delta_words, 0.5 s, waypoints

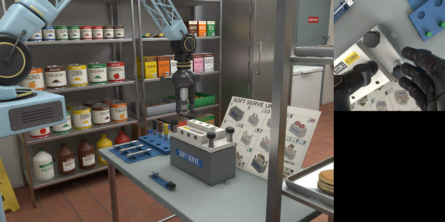R 67 292 1228, 0 100 0, 9 0 100, 38, tips 0 -32 176, 30 29 178, 0 30 178, -30 29 178. Base. Camera 527, -1 23 97, 100 3 0

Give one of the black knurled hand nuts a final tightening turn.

R left 24 down 2 near 18 ccw 58 open 1t500500500i500500500m500501500r500500500 B500500500
